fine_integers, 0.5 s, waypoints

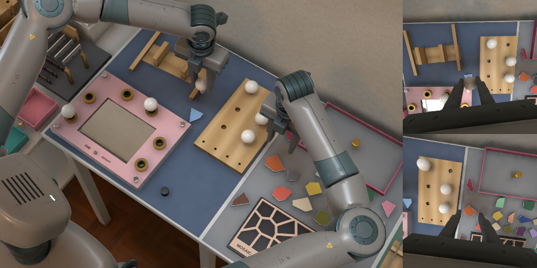R 641 -239 889, 0 0 -100, -8 -100 0, 52. L 674 20 920, 1 0 -100, 6 -100 0, 37. Base. Camera -43 -431 2226, 40 25 -88, 51 -86 -2
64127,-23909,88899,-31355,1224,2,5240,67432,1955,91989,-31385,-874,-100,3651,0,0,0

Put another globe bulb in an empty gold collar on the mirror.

68936,-17778,88402,-31349,1230,-54,5240,57848,21121,92127,-31213,-3126,96,3243,-12,-11,-4
